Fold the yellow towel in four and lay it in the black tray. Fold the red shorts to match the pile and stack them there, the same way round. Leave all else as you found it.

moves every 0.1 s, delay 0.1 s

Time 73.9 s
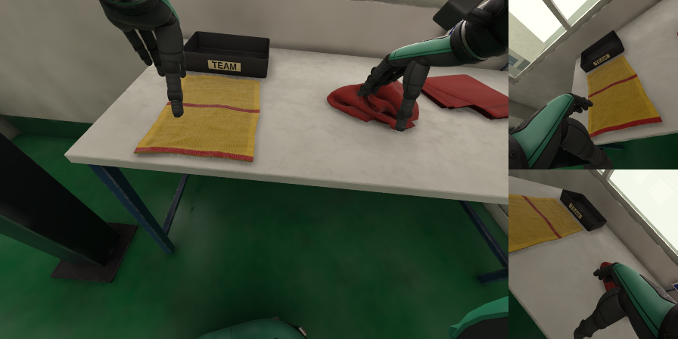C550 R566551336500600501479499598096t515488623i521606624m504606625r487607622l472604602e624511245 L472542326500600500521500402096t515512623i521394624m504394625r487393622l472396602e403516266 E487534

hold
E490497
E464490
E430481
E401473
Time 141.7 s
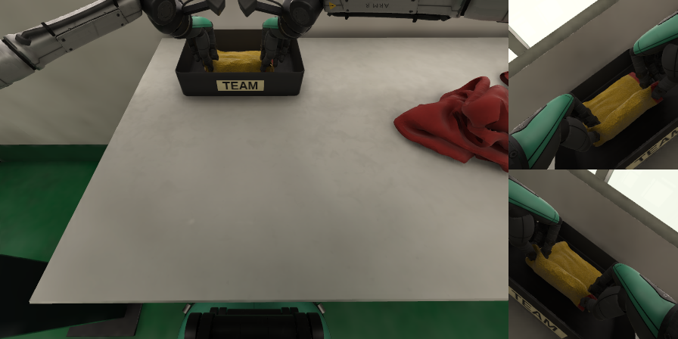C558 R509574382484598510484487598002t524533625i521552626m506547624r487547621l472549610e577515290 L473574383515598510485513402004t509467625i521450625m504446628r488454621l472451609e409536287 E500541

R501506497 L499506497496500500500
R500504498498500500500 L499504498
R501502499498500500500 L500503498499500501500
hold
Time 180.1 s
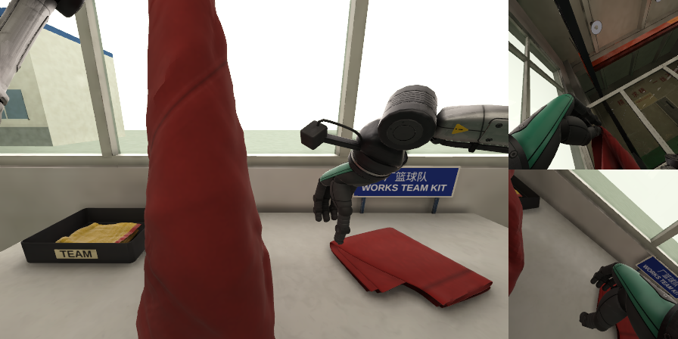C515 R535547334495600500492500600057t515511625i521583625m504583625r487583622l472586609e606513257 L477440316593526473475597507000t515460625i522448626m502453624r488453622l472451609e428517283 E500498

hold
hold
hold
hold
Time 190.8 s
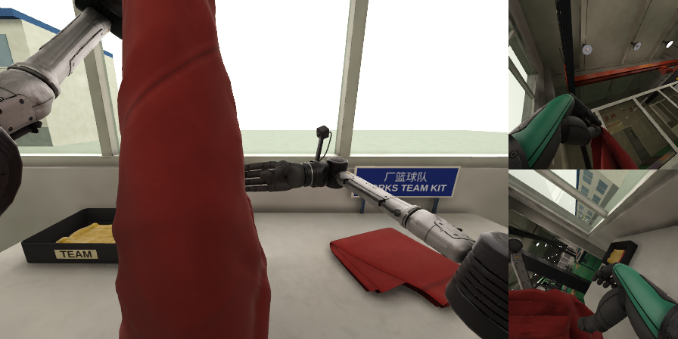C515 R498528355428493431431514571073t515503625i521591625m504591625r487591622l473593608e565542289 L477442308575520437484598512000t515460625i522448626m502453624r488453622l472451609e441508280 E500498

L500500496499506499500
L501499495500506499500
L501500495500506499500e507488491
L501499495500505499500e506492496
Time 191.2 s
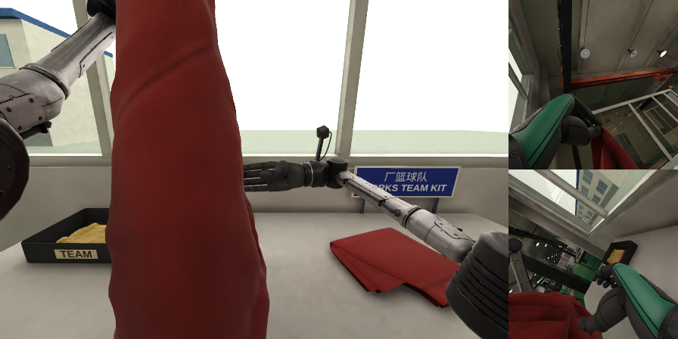C515 R498528355428493431431514571073t515503625i521591625m504591625r487591622l473593608e565542289 L477442307569518430487598513000t515460625i522448626m502453624r488453622l472451609e443507280 E500498

L501500495500504500500e503507504
L499501497499504500500
hold
hold
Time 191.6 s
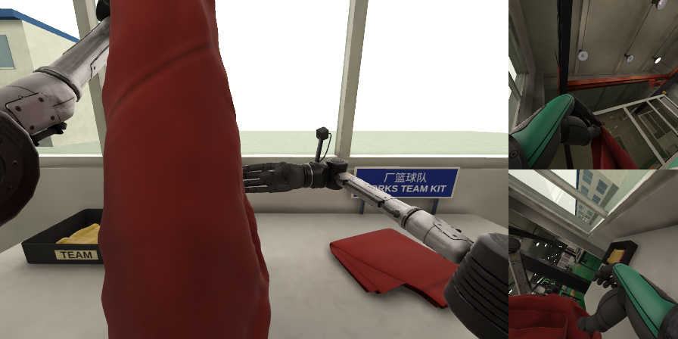C515 R498529355428493431431514571073t515503625i521591625m504591625r487591622l473593608e565542289 L477442305565517426488598513000t515460625i522448626m502453624r488453622l472451609e445507280 E500498

hold
L500499498
hold
hold
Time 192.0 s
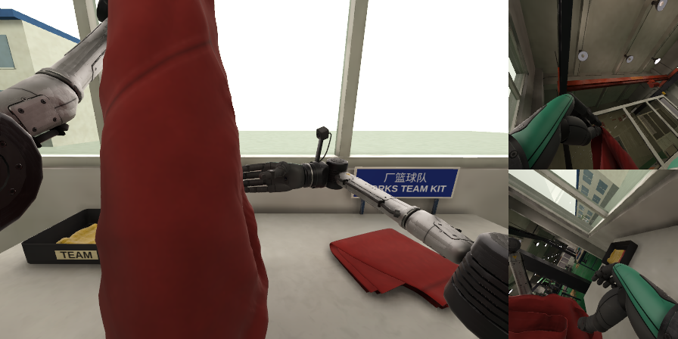C515 R498529355428493431431514571073t515503625i521591625m504591625r487591622l473593608e565542289 L477443305565517426488598513000t515460625i522448626m502453624r488453622l472451609e445508280 E500498

hold
hold
hold
hold
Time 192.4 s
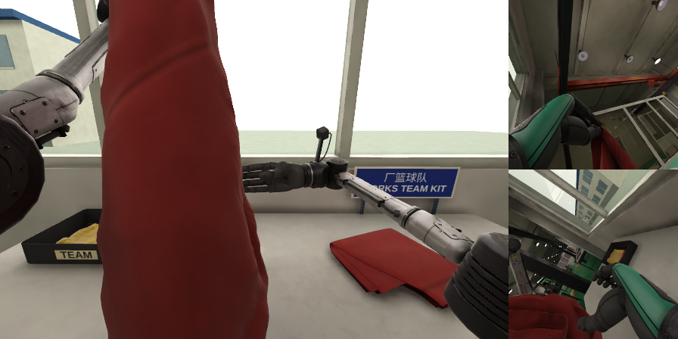C515 R498529355428493431431514571073t515503625i521591625m504591625r487591622l473593608e565542289 L477442305565517426488598513000t515460625i522448626m502453624r488453622l472451609e445508281 E500498

hold
hold
hold
hold
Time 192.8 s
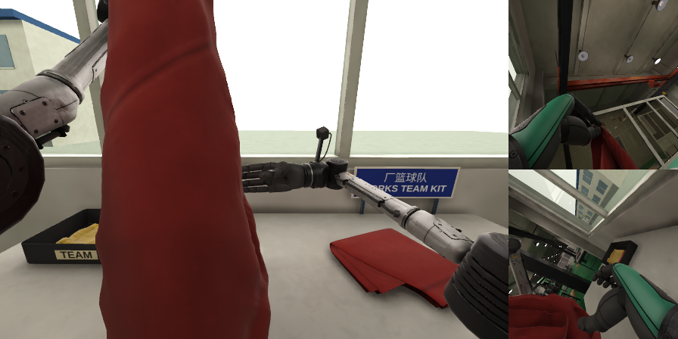C515 R498529355428493431431514571073t515503625i521591625m504591625r487591622l473593608e565542289 L477442305565517426488598513000t515460625i522448626m502453624r488453622l472451609e445508281 E500498

hold
hold
hold
hold
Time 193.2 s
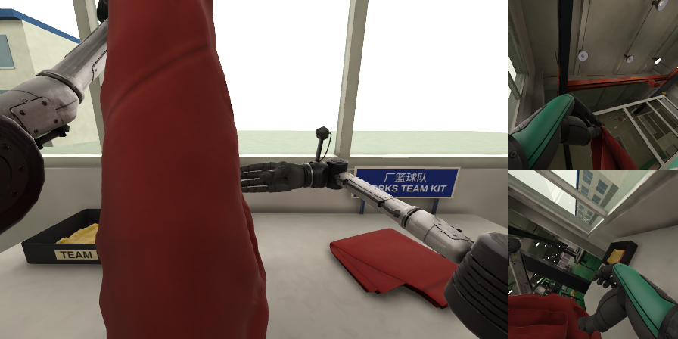C515 R498529355428493431431514571073t515503625i521591625m504591625r487591622l473593608e565542289 L477442305565517426488598513000t515460625i522448626m502453624r488453622l472451609e445508281 E500498

hold
hold
hold
hold
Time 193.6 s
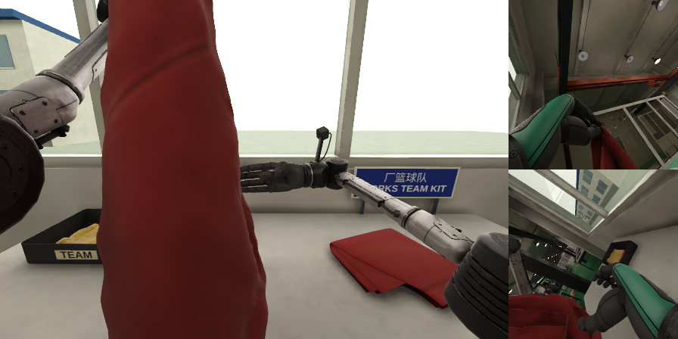C515 R498529355428493431431514571073t515503625i521591625m504591625r487591622l473593608e565542289 L477442305565517426488598513000t515460625i522448626m502453624r488453622l472451609e445508281 E500498

hold
hold
hold
hold
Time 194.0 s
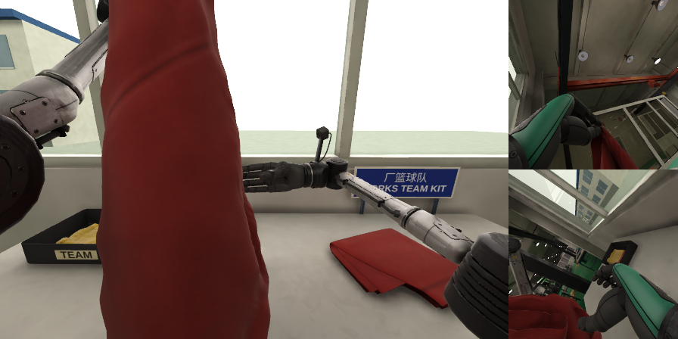C515 R498529355428493431431514571073t515503625i521591625m504591625r487591622l473593608e565542289 L477442305565517426488598513000t515460625i522448626m502453624r488453622l472451609e445508281 E500498

hold
hold
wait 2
R499498498t500501500i500498500m500499500r500499500l500499500
R498498496501499500500t501505500i500496500m500498500
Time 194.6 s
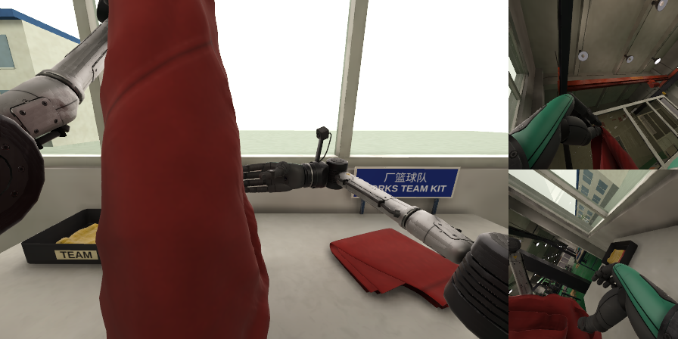C515 R498529355428493431431514571073t515503625i521591625m504591625r487591622l473593608e565542289 L477442305565517426488598513000t515460625i522448626m502453624r488453622l472451609e445508281 E500498

R496497493501498500500t500501500i500499500m500499500
R494496491501497500500l500499500
R493495489501497500500l500501500 L500499499
R493494488501496500500t500499500l500501500
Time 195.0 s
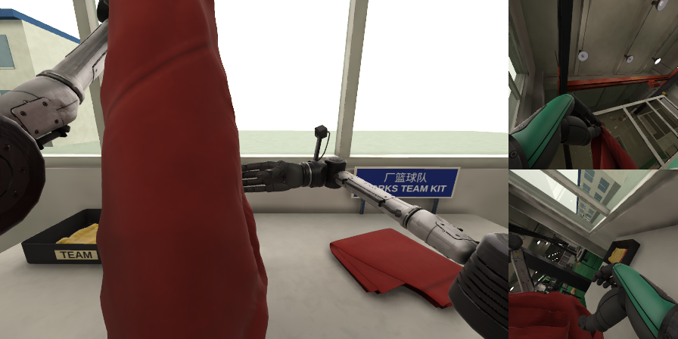C515 R496528353430493429429513569069t515505625i521589625m504590625r487590622l473591608e566542289 L477442305565517426488598513000t515460625i522448626m502453624r488453622l472451609e445508281 E500498

R494494487501496500500
R493495486501496500500
R493496486501496500500
R493496486501495500500
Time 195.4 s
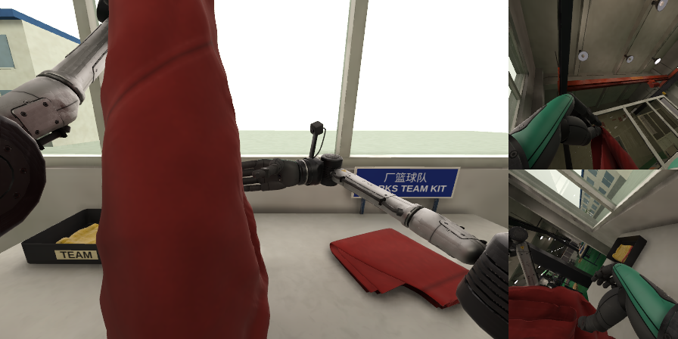C515 R494526348434495425425512565070t515504625i521589625m504590625r487590622l473592608e569542288 L477442305565517426488599513000t515460625i522448626m502453624r488453622l472451609e445509281 E500498

R494495486501494501500
R493495486501493501500
R493496486500493500500
R493496486500493500500
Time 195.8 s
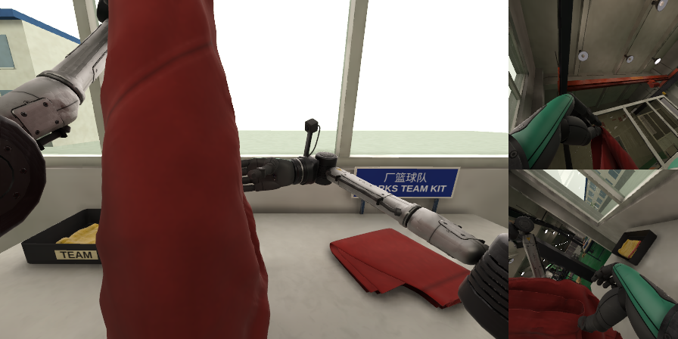C515 R491524342440495420420511559070t515504625i521589625m504590625r487590622l473592608e569542288 L477442305565517426488599513000t515460625i522448626m502453624r488453622l472451609e445509281 E500498

R494497485500493500500e497496501
R495498485500493500500
R497498485500493500500
R498498485500492500500
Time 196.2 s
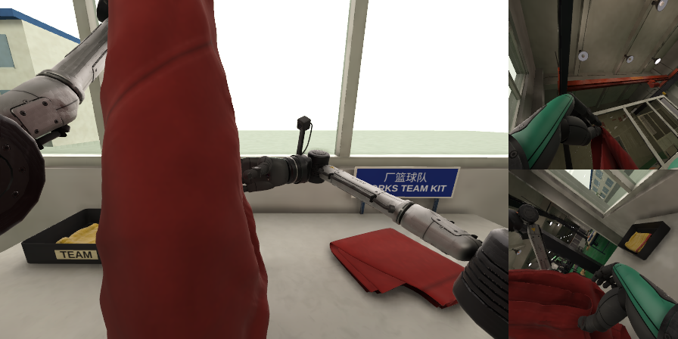C515 R489523335449495414414511550070t515504625i521589625m504590625r487590622l473592608e567541289 L477442305565517426488599513000t515460625i522448626m502453624r488453622l472451609e445508281 E500498

R499498485500492500500
R499499485500493500500
R500499486500493500500
R501499488500494500500
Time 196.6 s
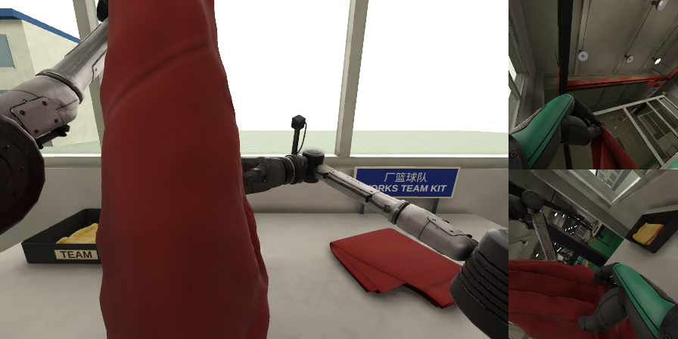C515 R488523330457495410410511542070t515504625i521589625m504590625r487590622l473592608e567541289 L477442305565517426488599513000t515460625i522448626m502453624r488453622l472451609e445508281 E500498

R501499491500496500500
R501500493500497500500
R501500496
hold
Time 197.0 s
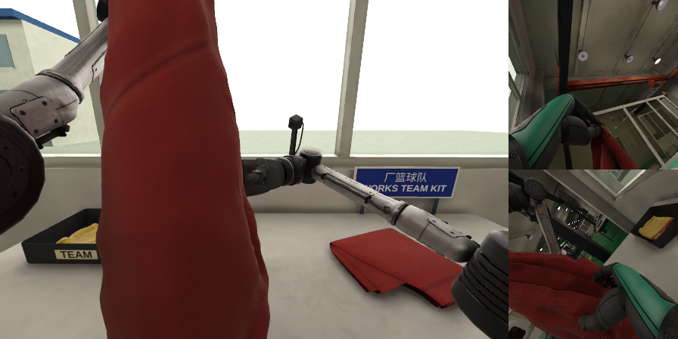C515 R489523326463495407407511536070t515504625i521589625m504590625r487590622l473592608e567541289 L477442305565517426488599513000t515460625i522448626m502453624r488453622l472451609e445508281 E500498

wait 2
R500499499i500498500m500499500l500498501
R500499498t500504500i500494500m500495500r500495500l500492501
R499499497l500493501
Rt500504500i500494500m500495500r500495500l500495500
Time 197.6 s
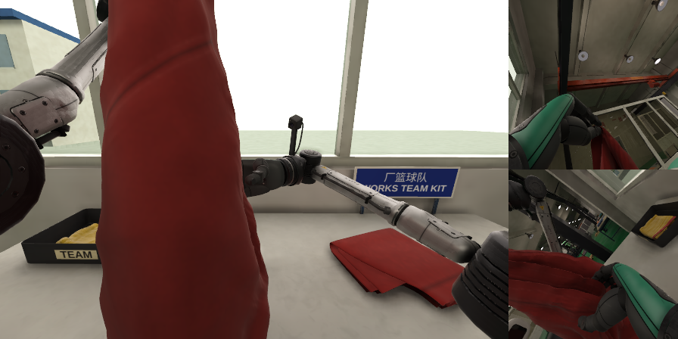C515 R489523325464495407407511535066t515505625i521586625m504587625r487588622l473587609e567541289 L477442305565517426488599513000t515460625i522448626m502453624r488453622l472451609e445508281 E500498

R499499497t500504500i500495500m500495500r500495500l500496500
R499499497t500504500i500495500m500495500r500495500l500495500
R499500497i500495500m500495500r500495500l500495500
R499500497t500504500i500495500m500495500r500495500l500495500
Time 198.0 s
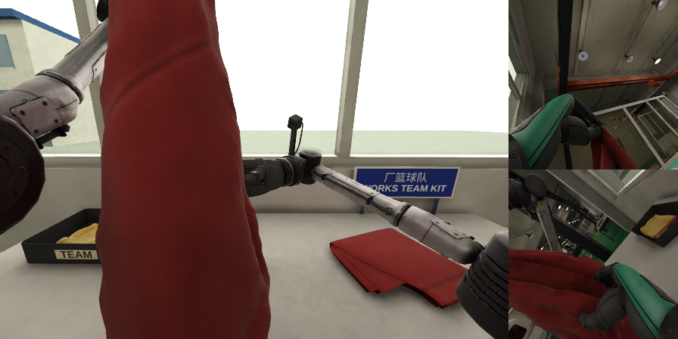C515 R489523324464495407407511535055t515510625i521579625m504581625r487582622l473581609e568542288 L477442305565517426488599513000t515460625i522448626m502453624r488453622l472451609e445508281 E500498

R499499497t500504500i500495500m500495500r500495500l500495500
Rt500504500i500495500m500495500r500495500l500495500
R500499499t500504500i500496500m500495500r500495500l500495500
Rt500505500i500496500m500495500r500495500l500495500
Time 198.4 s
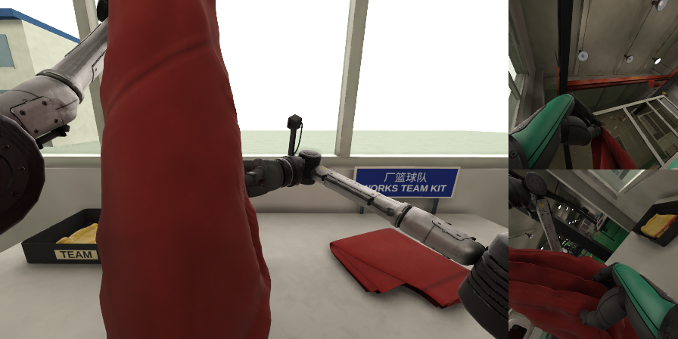C515 R488523324464495407407511535045t515514625i521573625m504575625r487576622l473575609e569542288 L477442305565517426488599513000t515460625i522448626m502453624r488453622l472451609e445508281 E500498

Rt500505500i500496500m500495500r500495500l500495500
Rt500505500i500496500m500495500r500495500l500495500
Rt500505500i500496500m500495500r500495500l500495500
Rt500505500i500496500m500495500r500495500l500495500
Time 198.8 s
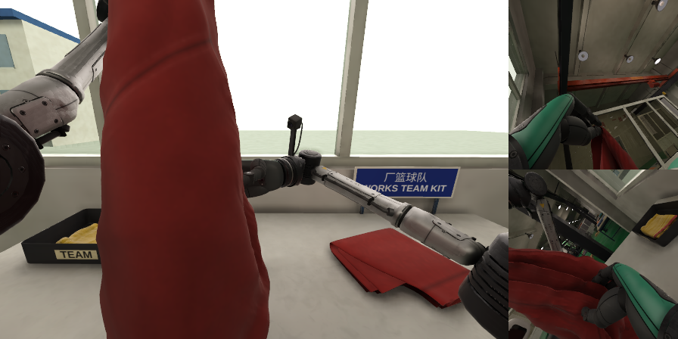C515 R488523324464495407407511535034t515520625i521569625m504569625r487570622l473569609e569542288 L477442305565517426488599513000t515460625i522448626m502453624r488453622l472451609e445508281 E500498

Rt500505500i500496500m500495500r500494500l500495500
Rt500506500i500496500m500495500r500495500l500495500
Rt500506500i500496500m500495500r500494500l500495500
Rt500506500i500496500m500495500r500494500l500495500
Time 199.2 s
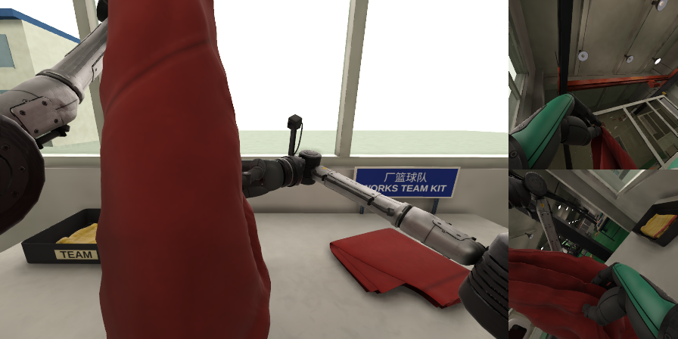C515 R488523324464495407407511535022t515526625i521564625m504563625r487563622l472563609e569542288 L477442305565517426488599513000t515460625i522448626m502453624r488453622l472451609e445508281 E500498

Rt500506500i500496500m500495500r500494500l500495500
Rt500506500i500495500m500495500r500494500l500495500
Rt500506500i500495500m500495500r500494500l500495500
Rt500506500i500495500m500495500r500494500l500495500
